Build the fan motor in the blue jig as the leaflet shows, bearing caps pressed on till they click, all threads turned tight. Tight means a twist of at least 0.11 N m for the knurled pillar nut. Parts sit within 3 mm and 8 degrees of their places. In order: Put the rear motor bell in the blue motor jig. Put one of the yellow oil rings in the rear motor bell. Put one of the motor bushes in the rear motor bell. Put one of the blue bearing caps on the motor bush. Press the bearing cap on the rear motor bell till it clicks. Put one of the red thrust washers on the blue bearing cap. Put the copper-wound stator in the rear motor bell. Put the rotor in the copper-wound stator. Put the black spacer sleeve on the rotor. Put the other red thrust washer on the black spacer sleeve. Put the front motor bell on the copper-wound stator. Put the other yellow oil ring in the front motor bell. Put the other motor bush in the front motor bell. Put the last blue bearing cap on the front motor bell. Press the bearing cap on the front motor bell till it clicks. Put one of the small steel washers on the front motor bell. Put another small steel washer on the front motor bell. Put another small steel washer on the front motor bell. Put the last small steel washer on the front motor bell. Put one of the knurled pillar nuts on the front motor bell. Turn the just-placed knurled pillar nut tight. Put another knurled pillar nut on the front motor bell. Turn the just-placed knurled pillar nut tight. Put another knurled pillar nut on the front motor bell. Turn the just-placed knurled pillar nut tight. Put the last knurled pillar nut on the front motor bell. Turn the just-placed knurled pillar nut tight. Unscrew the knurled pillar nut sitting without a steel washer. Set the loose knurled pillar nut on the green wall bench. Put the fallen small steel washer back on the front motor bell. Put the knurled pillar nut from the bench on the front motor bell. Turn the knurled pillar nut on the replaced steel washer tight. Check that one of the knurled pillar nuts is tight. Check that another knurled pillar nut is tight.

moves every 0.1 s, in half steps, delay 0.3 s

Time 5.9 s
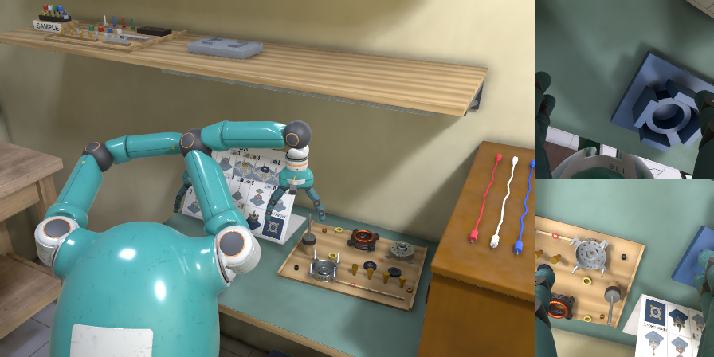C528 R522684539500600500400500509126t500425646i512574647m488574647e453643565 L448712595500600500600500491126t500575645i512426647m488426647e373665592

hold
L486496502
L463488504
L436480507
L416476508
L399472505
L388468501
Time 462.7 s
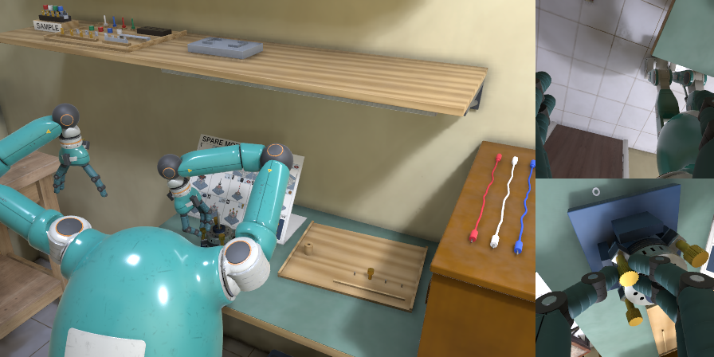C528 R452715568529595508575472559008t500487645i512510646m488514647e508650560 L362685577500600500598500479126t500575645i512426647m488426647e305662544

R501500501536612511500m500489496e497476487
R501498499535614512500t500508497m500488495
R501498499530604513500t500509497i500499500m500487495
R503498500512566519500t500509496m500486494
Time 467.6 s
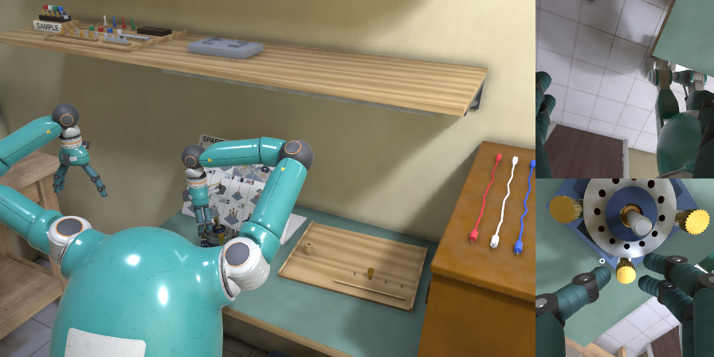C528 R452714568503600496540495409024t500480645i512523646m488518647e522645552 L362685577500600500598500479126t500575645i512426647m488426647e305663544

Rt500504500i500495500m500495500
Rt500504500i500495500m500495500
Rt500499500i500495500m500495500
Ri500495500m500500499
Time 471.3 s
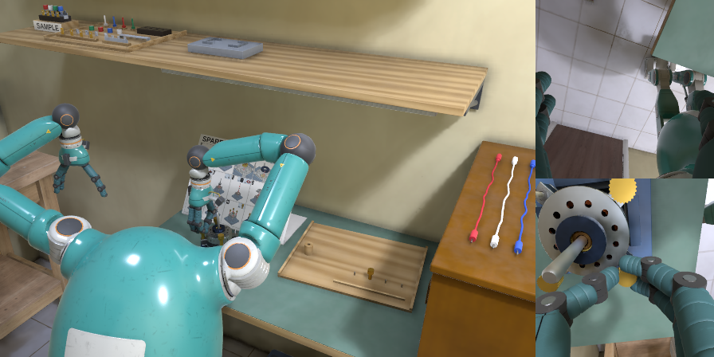C528 R453714568498600496444495417003t500488644i512503644m488512647e522638546 L362685577500600500598500479126t500575645i512426647m488426647e305662544

hold
R500500500500502500500
hold
Rt500521489i500493496m500475488
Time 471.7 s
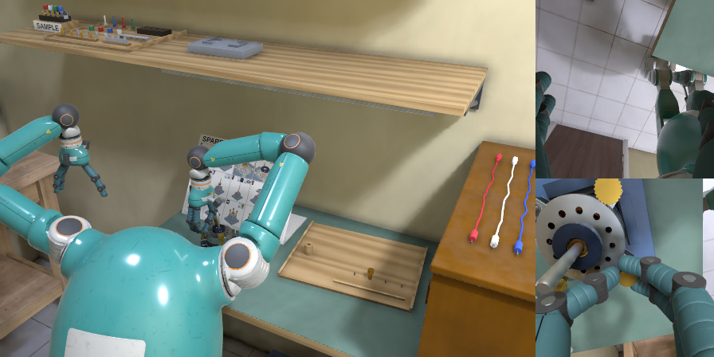C528 R453714568497600496437496422002t500488644i512503644m488512647e522637546 L362685577500600500598500479126t500575645i512426647m488426647e305662544

Rt500507497i500497499m500491497
Rt500499500i500501500m500501500
Rt500498500i500502500m500502500
R499500501t500497500i500504500m500502500
Rt500496500i500505500m500503499
Rt500491501i500518502m500508499
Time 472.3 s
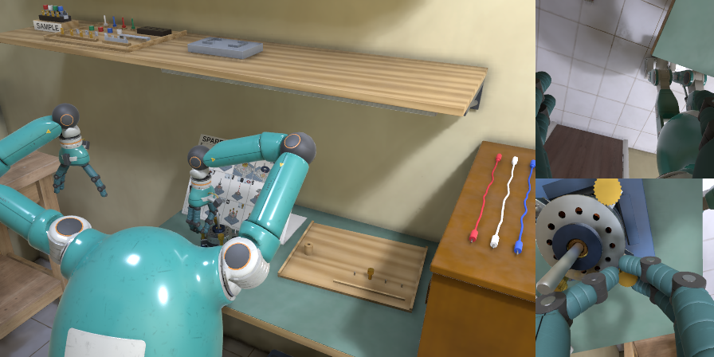C528 R453714568497600496437496422006t500486644i512503644m488515647e522638546 L362685577500600500598500479126t500575645i512426647m488426647e305662544

Rt500493501i500521502m500508499
Rt500496501i500521502m500505500
Ri500508501m500501500
R500496500i500500501
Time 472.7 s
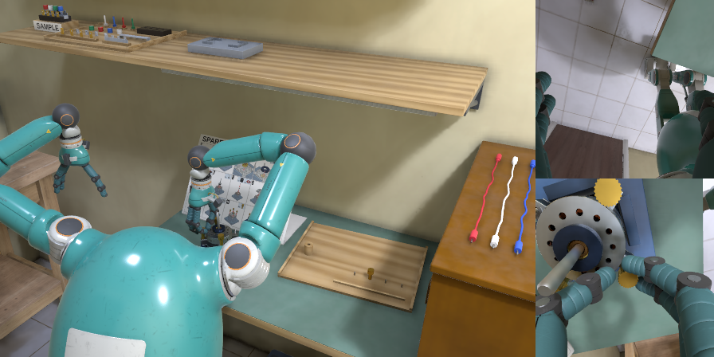C528 R453714568498600496437496422020t500480645i512513645m488520647e522637546 L362685577500600500598500479126t500575645i512426647m488426647e305662544

R500472500i500496500e507504499
R503446500i500497500m500498500e512500492
R517422501t500503500m500497500e522500486
R537412505500502500500t500511497i500493498m500491498e534502478
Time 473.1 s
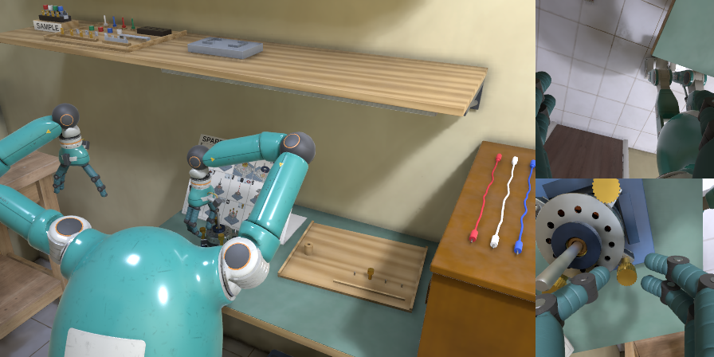C528 R453713568498600496437496422029t500477645i512525646m488523646e523638546 L362685577500600500598500479126t500575645i512426647m488426647e305662544

R573430510499504501500t500504499i500497499m500497499
R604456515497504500500t500497501i500500501m500502501
R621482513499506499500
R627500511m500503501
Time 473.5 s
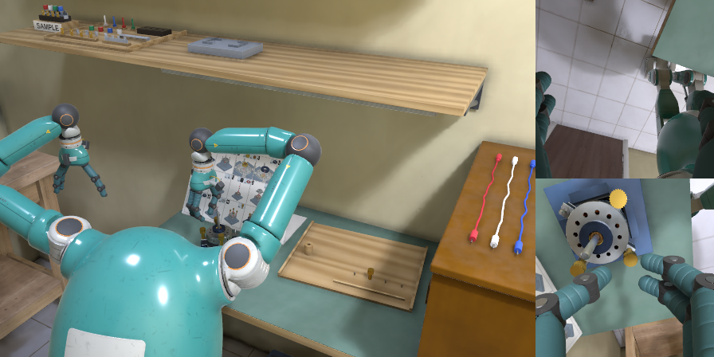C528 R461695570497600497436496423017t500484644i512519645m488517645e531638540 L362685577500600500598500479126t500575645i512426647m488426647e305663544

R626512506500506500500
R623516500500506500500t500499500e566534436
R624522495499506499500e558532433
R622524490499506499500
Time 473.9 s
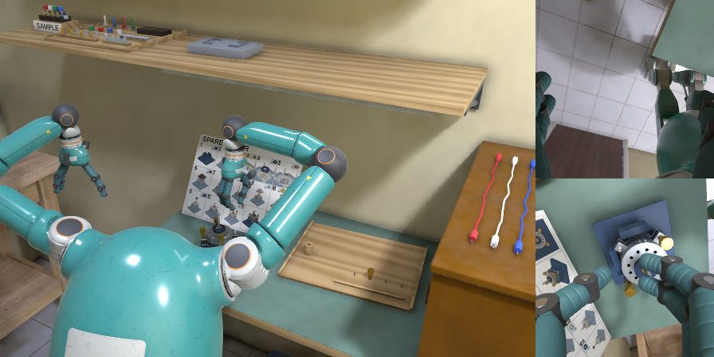C528 R485694572497600496434495425025t500479646i512521647m488520647e548646528 L362685577500600500598500479126t500575645i512426647m488426647e305663544

R621530486
R620532482500504497500
R619534477500506497500
R618536473500506500500
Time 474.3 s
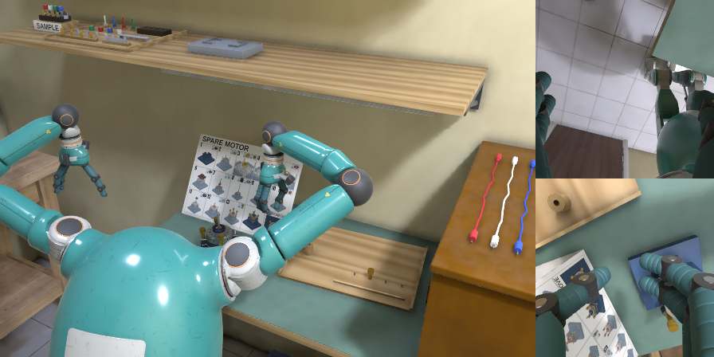C528 R511698571496600496430495428026t500478645i512521647m488521647e560654513 L362685577500600500598500479126t500575645i512426647m488426647e305662544

R614538469500506500500
R616542465499506499500
R612544460499506499500
R607546458
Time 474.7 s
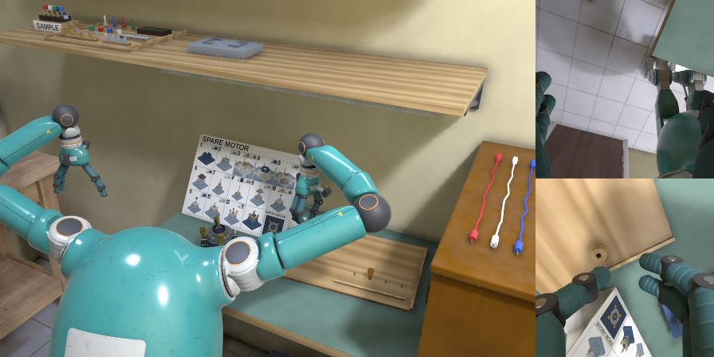C528 R540707565496600497427495432026t500478645i512521647m488521647e566662498 L362685577500600500598500479126t500575645i512426647m488426647e305662544

R599546458501504499500
R592546456500506500500
R576544459e500516460
R559542467500502497500e500518470
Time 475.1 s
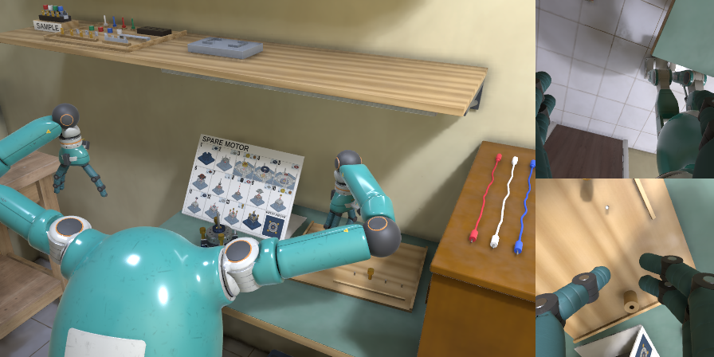C528 R561716557496600496425495434026t500478645i512521647m488521647e568667484 L362685577500600500598500479126t500575645i512426647m488426647e305662544

R541538477500502497500
R529534485
R516520491
hold
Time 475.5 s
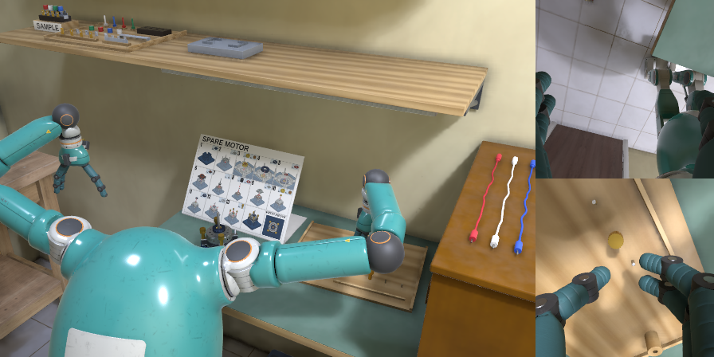C528 R576725549496600497423495436026t500478645i512521647m488521647e568670477 L362685577500600500598500479126t500575645i512426647m488426647e305662544

R500500500
hold
hold
hold
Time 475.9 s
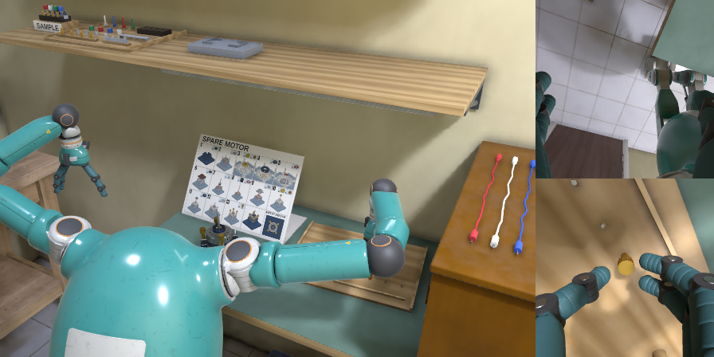C528 R579729547497600497423495436026t500478645i512521647m488521647e568671476 L362685577500600500598500479126t500575645i512426647m488426647e305662544

R497514503
R497528503
R500532503
R499526501
R499514501
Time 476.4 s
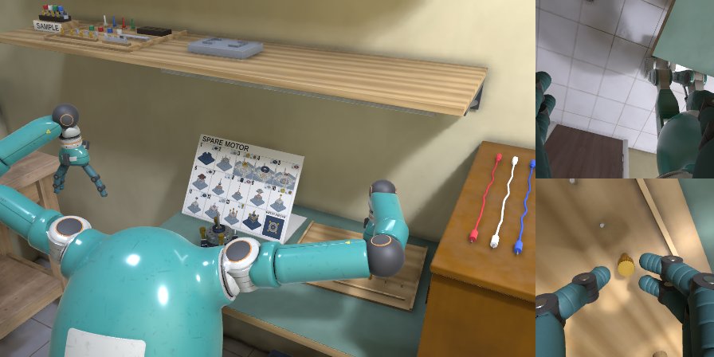C528 R579732548497600497423495436026t500478645i512521647m488521647e568671477 L362685577500600500598500479126t500575645i512426647m488426647e305662544

hold
hold
Rt500504500i500495500m500495500
Rt500505500
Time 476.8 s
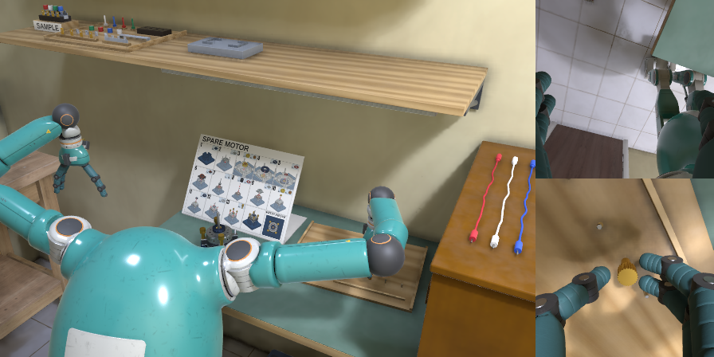C528 R579735548496600497423495436026t500478645i512521647m488521647e568670477 L362685577500600500598500479126t500575645i512426647m488426647e305662544

Rt500505500i500494500m500495500
Rt500505500i500494500m500494500
Rt500505500i500494500m500494500
Rt500505500i500494500m500494500
Rt500501500i500497500m500499500
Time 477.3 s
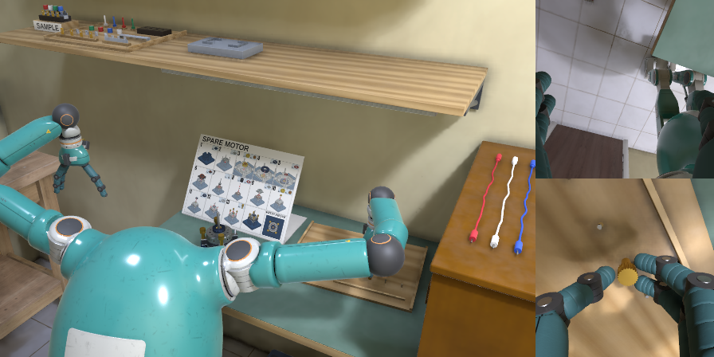C528 R579735548496600497423495436013t500485646i512514647m488514647e568670477 L362685577500600500598500479126t500575645i512426647m488426647e305662544

Rt500503498i500497498m500497498
Rt500507497i500495497m500495497
Rt500509496i500494497m500493497
hold
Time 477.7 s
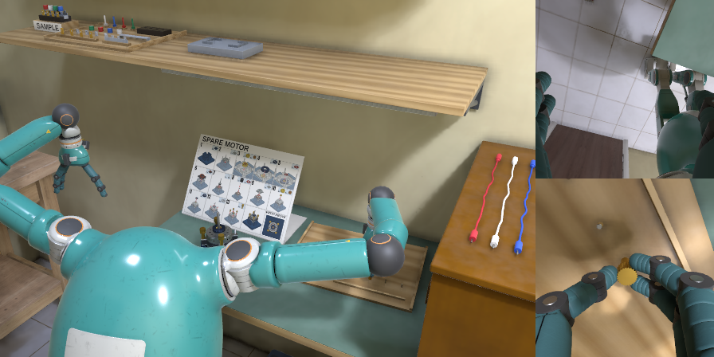C528 R579735548496600497423495436010t500486646i512512647m488512647e568670477 L362685577500600500598500479126t500575645i512426647m488426647e305662544

Ri500494498
hold
hold
R493478501500492500500
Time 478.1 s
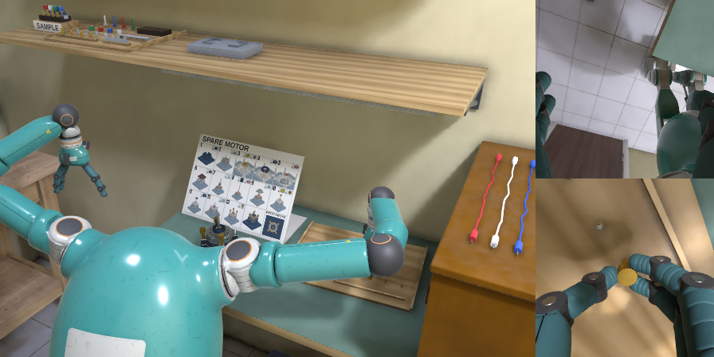C528 R579735548496600497423495436008t500487645i512512646m488511646e568670477 L362685577500600500598500479126t500575645i512426647m488426647e305662544

R484456503501480501500
R465450509501456501500
R447456515500430500500
R432464520497412500500
R427468520499406501500
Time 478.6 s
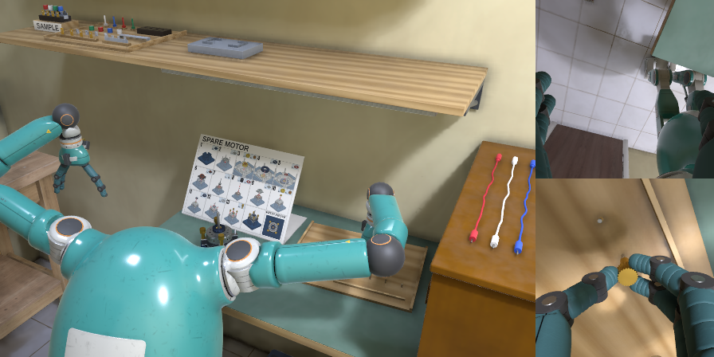C528 R576729548496600497431495428008t500487645i512512647m488511646e568670477 L362685577500600500598500479126t500575645i512426647m488426647e305662544

R425472521499404501500
R424472519500402500500
R424474519500402500500
R424476519499402501500
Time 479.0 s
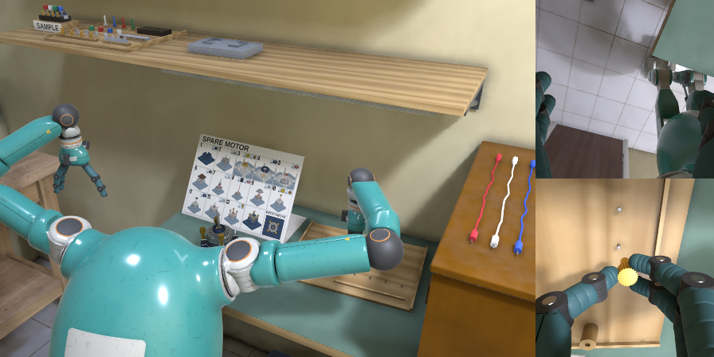C528 R562722552500600495489495401008t500487645i512512647m488511646e568668482 L362685578500600500598500479126t500575645i512426647m488426647e305662544

R425478521499402501500
R425480521499402501500
R427480520499402501500e492478542
R425480518500402500500e489474542
